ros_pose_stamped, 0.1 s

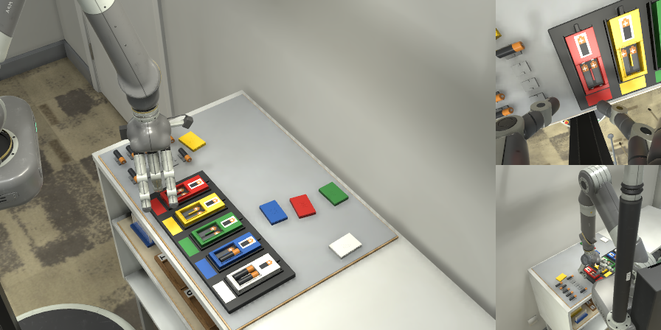R 407 49 86, 0 -6 -100, -11 -99 6, 58, tips 0 -42 176, 30 125 157, 0 39 179, -30 125 156. Base. Camera 299 -1163 1248, 19 70 -69, 96 -29 -2
pose: {position: {x: 0.4071, y: 0.0488, z: 0.0859}, orientation: {x: 0.998, y: -0.054, z: 0.001, w: 0.028}}
gripper: {position: 0.0578}
thumb: {thumb_x: 0.0000, thumb_y: -0.0416, thumb_z: 0.1761}
index: {index_x: 0.0303, index_y: 0.1247, index_z: 0.1570}
middle: {middle_x: 0.0000, middle_y: 0.0395, middle_z: 0.1785}
ring: {ring_x: -0.0303, ring_y: 0.1251, ring_z: 0.1564}
base: {forward: 0.0000, left: 0.0000, turn_left: 0.000}

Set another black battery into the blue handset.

pose: {position: {x: 0.3780, y: 0.0952, z: 0.0798}, orientation: {x: 0.998, y: 0.055, z: 0.004, w: 0.028}}
gripper: {position: 0.0571}
thumb: {thumb_x: 0.0000, thumb_y: -0.0413, thumb_z: 0.1761}
index: {index_x: 0.0303, index_y: 0.1240, index_z: 0.1571}
middle: {middle_x: 0.0000, middle_y: 0.0394, middle_z: 0.1786}
ring: {ring_x: -0.0303, ring_y: 0.1252, ring_z: 0.1563}
